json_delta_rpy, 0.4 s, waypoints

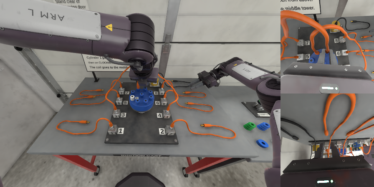R 621 -339 50, -8 82 -56, -99 -10 0, 24. L 520 -27 158, 55 -11 -83, -19 -98 0, 13. Base. Head 0 43. Camera 138 -2 442, 73 0 -69, 0 -100 0

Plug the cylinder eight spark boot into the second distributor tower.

{"right": {"position": {"x": 0.3, "y": 3.9, "z": -33.3}, "rotation": {"roll": 0.0, "pitch": 0.0, "yaw": -0.1}}, "left": {"position": {"x": -0.6, "y": -0.1, "z": -11.9}, "rotation": {"roll": -0.7, "pitch": 0.1, "yaw": 0.2}, "grip": 0.00}, "base": {"forward": 0.2, "left": 0.0, "turn_left": 0.0}, "head": {"pan": -0.1, "tilt": 0.0}}
